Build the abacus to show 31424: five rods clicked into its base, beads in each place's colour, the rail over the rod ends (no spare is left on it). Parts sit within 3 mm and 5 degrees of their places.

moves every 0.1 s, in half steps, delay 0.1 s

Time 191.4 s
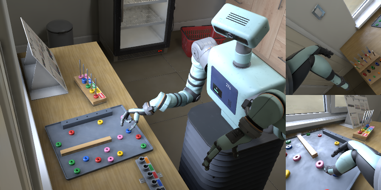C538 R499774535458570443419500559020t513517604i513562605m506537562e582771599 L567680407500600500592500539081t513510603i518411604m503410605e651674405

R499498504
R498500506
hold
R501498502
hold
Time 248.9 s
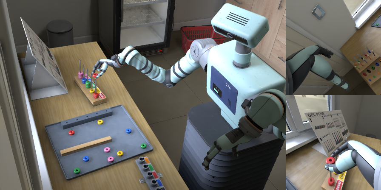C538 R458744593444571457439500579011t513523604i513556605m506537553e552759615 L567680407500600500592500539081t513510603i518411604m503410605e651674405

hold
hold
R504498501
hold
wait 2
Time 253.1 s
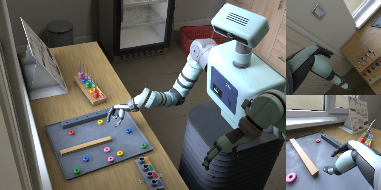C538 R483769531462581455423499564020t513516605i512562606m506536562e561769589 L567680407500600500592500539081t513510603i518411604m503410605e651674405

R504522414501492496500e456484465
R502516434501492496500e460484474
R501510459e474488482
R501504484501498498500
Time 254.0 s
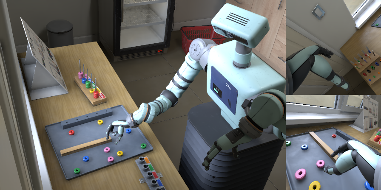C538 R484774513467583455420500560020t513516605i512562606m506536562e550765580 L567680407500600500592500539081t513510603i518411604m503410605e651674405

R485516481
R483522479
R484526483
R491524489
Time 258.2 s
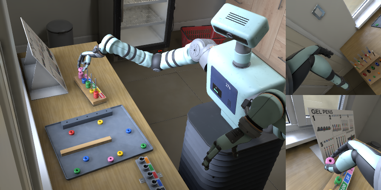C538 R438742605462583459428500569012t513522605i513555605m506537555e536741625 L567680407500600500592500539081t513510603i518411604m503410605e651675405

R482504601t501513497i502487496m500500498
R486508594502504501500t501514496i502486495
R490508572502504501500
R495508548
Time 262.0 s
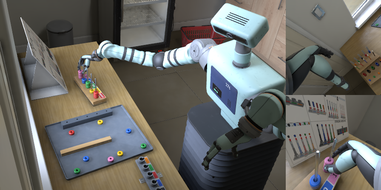C538 R433767633461585466430497572015t513520605i513557606m506537555e542742630 L567680407500600500592500539081t513510603i518411604m503410605e651675405

R557428483496484501500t500497500m500500505
R555420460496480501500t500499500i500503500m499500505
R551422444494478500500m499500504
R546432428494476500500m500500503
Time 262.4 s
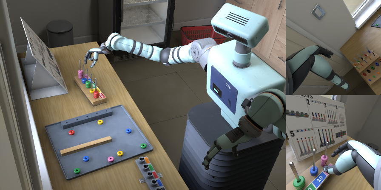C538 R446754631463584461424497565021t513516605i512562606m506537559e551740638 L567680407500600500592500539081t513510603i518411604m503410605e651674405

R539446415494476500500m500500502
R530462402492476498500
R521476396492478498500m500500501
R512488393494478500500
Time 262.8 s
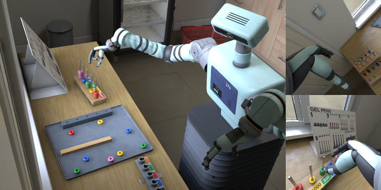C538 R453743616469583453415499553021t513516605i513562606m505537562e552738641 L567680407500600500592500539081t513510603i518411604m503410605e651674406

R506498391494480500500
R504506391494480500500e469520462
R504508391494480500500
R502512390496480501500
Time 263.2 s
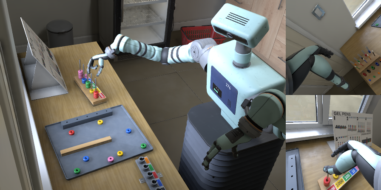C538 R456742593477581446408501540020t513516605i513562606m505537562e547740635 L567680407500600500592500539081t513510603i518411604m503410605e651674406

R499516394496482501500
R497518393493482502500
R497520395493480502500
R494526396494480500500
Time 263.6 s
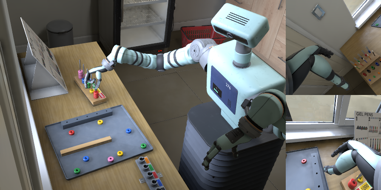C538 R456746566486579440403502525020t513516605i513562606m505537562e540744625 L567680407500600500592500539081t513510603i518411604m503410605e651674405

R494528396494482500500
R494530396496482501500e477522429
R491534400495482503500
R489536399495482503500
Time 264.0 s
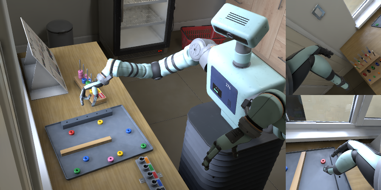C538 R454753543495576436401502511020t513516605i513562606m505537562e534748612 L567680407500600500592500539081t513510603i518411604m503410605e651674405

R489536399496482501500
R491536400496482501500
R491536400493484502500
R489536399493484502500
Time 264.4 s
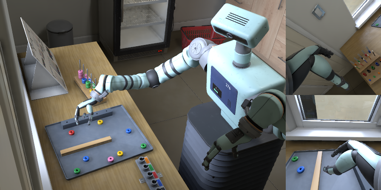C538 R452761520504574433400502497020t513516605i513562606m505537562e529750596 L567680407500600500592500539081t513510603i518411604m503410605e651675405

R489536401496482501500
R491534402496484501500
R491532408495486503500
R494526427497488503500
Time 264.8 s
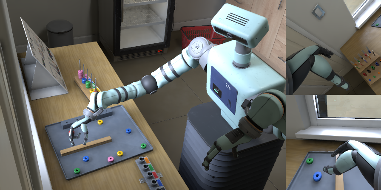C538 R450769501512572432401501485020t513516605i513562606m505537562e524746579 L567680407500600500592500539081t513510603i518411604m503410605e651675405

R497516453498492501500
R498506479
R499498496
hold
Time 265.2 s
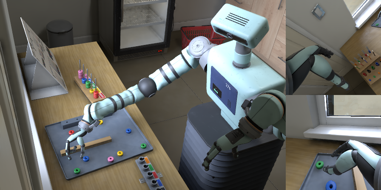C538 R448774486517570431403500477020t513516605i513562606m505537562e522741568 L567680407500600500592500539081t513510603i518411604m503410605e651675405

hold
hold
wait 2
R503498505
hold
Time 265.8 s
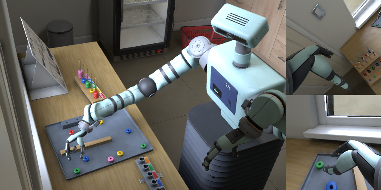C538 R448774486516570431403500477020t513516605i513562606m505537562e522741568 L567680407500600500592500539081t513510603i518411604m503410605e651675405

hold
hold
R506506485
R509516467
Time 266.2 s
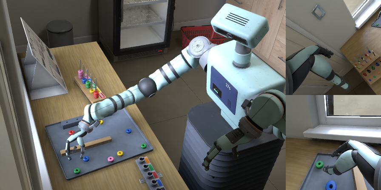C538 R448775486516570431403500477020t513516605i513562606m505537562e522741568 L567680407500600500592500539081t513510603i518411604m503410605e651675405

R511520462
R512524466
R508524477
R505520489
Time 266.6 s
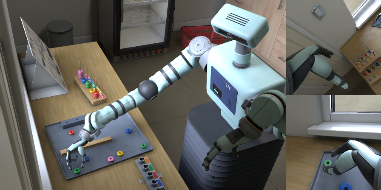C538 R450780478516570431403500477020t513516605i513562606m505537562e523739561 L567680407500600500592500539081t513510603i518411604m503410605e651675405

R503510497
hold
hold
hold
Rt499500499i500500499
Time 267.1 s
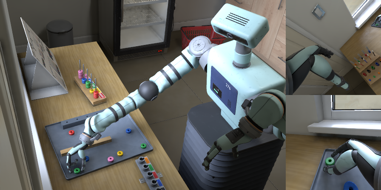C538 R451783477516570431403500477020t513516605i513562606m505537562e523737557 L567680407500600500592500539081t513510603i518411604m503410605e651675405

Rt499506500i500493500
Rt499507500i500494500
Rt499510500i500492500
Rt500506499i501493499
Rt500511497i501489497m500500497
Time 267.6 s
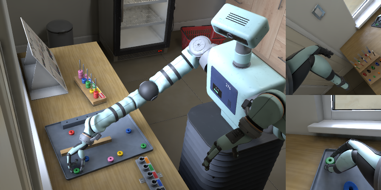C538 R451783477516570431403500477012t513522605i513557606m505537562e523737557 L567680407500600500592500539081t513510603i518411604m503410605e651675405

Rt500512496i501487496
R503484503500498500500t500507498i501492498
R502462507t500505499i501494499m500500497
R501448527500506500500
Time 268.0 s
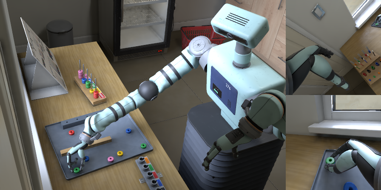C538 R451782477517571431403500477010t513523604i512555605m506537560e523738558 L567680407500600500592500539081t513510603i518411604m503410605e651675405

R501446561500516500500t500507498i501494498m500500497
R503450586500520500500t501508498i501492498m500500497
R501454598498522499500t501510497i501491497
R501456600498524499500t501511497i501489497m500500498
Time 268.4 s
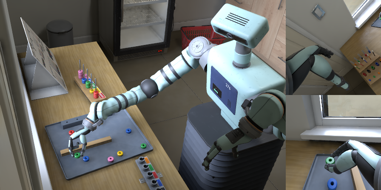C538 R450770490508571430401500488011t513523604i513556605m506537556e524745571 L567680407500600500592500539081t513510603i518411604m503410605e651675405

R499458599500524500500t501512497i502488497m500500498
R499460599500524500500t501513497i502487496
R499460599498524499500m500501498
R499462599498524499500
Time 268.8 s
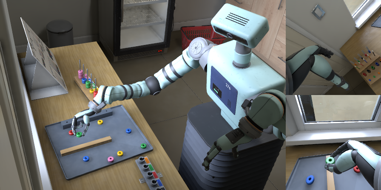C538 R450762512495571429400500507010t513523604i513555605m506537554e529751586 L567680407500600500592500539081t513510603i518411604m503410605e651675405

R499462599500524500500
R498464601500524500500
R498466601500524500500
R498468603500524500500
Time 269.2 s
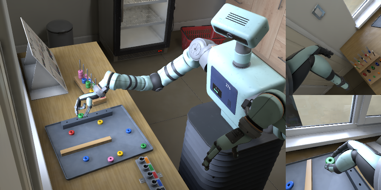C538 R449755531484570431403500523011t513523604i513555605m506538552e534754597 L567680407500600500592500539081t513510603i518411604m503410605e651675405

R498470603500524500500
R500474602500524500500
R500474604500524500500
R498476603500524500500
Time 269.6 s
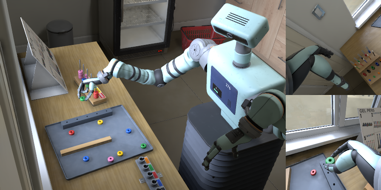C538 R448749556470570436409500542011t513523604i513555605m506538552e538754607 L567680407500600500592500539081t513510603i518411604m503410605e651675405

R498478603501524498500
R498478603501524498500
R498478603500526500500
R498482603500526500500e515488535
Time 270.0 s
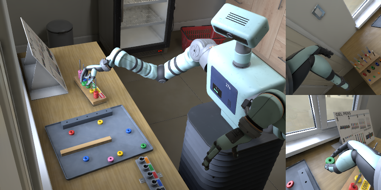C538 R447744579459570442419500558011t513523604i513555605m506538552e542753615 L567680407500600500592500539081t513510603i518411604m503410605e651675405

R500486604502524501500
R500494604502524501500t501511497i501490497
R499504599500526500500t501510498i501491498
R499506585500522500500t501511497i501490497
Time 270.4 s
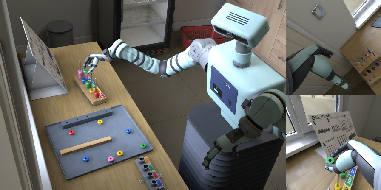C538 R446742601449570451431500572011t513523604i513555605m506538552e546751623 L567680407500600500592500539081t513510603i518411604m503410605e651674405

R500506560500516500500t501513497i502488497
R500506535t501511497i502489497
R500502515502504501500t501507498i501493498
Rt501505499i501494499m500500501
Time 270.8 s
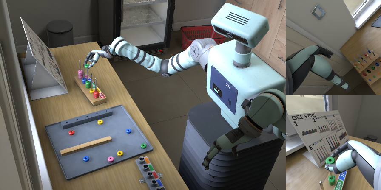C538 R446744613445571456438500578011t513523604i513556605m506538552e549751626 L567680407500600500592500539081t513510603i518411604m503410605e651674405

hold
Rm500500502
hold
hold
R502498499
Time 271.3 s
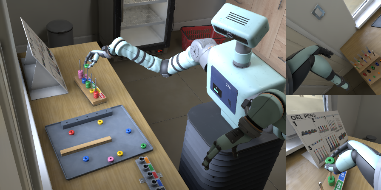C538 R445744613444571457438500579012t514522605i513556606m506538554e549751625 L567680407500600500592500539081t513510603i518411604m503410605e651674405

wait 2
R502496501
hold
R502498501
R504504501
R504512501
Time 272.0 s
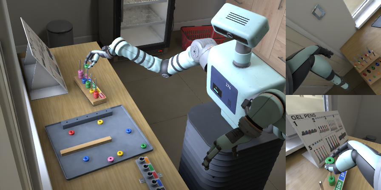C538 R446744613444571457438500579012t514522605i513556606m506538554e549751625 L567680407500600500592500539081t513510603i518411604m503410605e651674405

R504518501
R502524501
R502538501
R502554501
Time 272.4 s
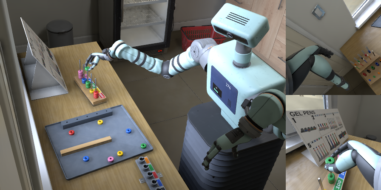C538 R446749613444571457438500579012t514522605i513556606m506538554e551752625 L567680407500600500592500539081t513510603i518411604m503410605e651674405

R502564501
R502566501
R501548502
R502526501
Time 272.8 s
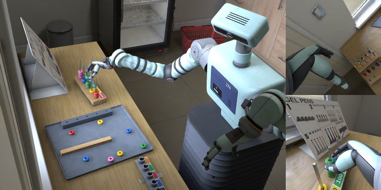C538 R446761613444571457438500579012t514522605i513556606m506538554e555756623 L567680407500600500592500539081t513510603i518411604m503410605e651674405

R502510501
hold
R502498501
hold
Rt500504499i501496499
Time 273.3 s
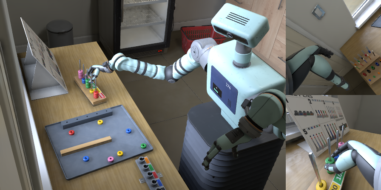C538 R446767613444571457438500579012t514522605i513556606m506538554e556757622 L567680407500600500592500539081t513510603i518411604m503410605e651674405

Rt500502500i500498500
R502498501t500499500i500501500
R502500501t500499500i500501500
R505500504t500498500i500502500
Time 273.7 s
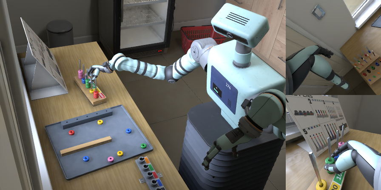C538 R446767613444571457438500579013t514521605i513557606m506538554e556757622 L567680407500600500592500539081t513510603i518411604m503410605e651674405

R517496513t500497500i500502500e514496516
R529490521t500495500i500505500m500500501
R536488521t500496500m500499504
R534488514m500499506
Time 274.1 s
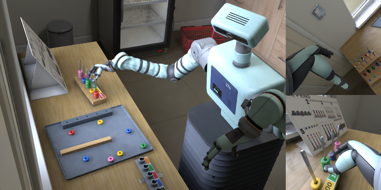C538 R450766616444571457438500579019t513518605i513561606m506538555e559757625 L567680407500600500592500539081t513510603i518411604m503410605e651674405

R519492507m500499506
R506496502
Rt499500500
Rm500500501
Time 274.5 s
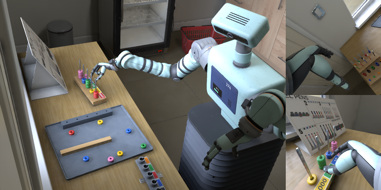C538 R453765617444571457438500579020t513516605i513563606m506536561e563757626 L567680407500600500592500539081t513510603i518411604m503410605e651674406

hold
Rt500497500i500504500m499500504
Rt500489501i501512501m499501518
Rt500480500i503519500m498519535
Rt500477499i504519499m498546538
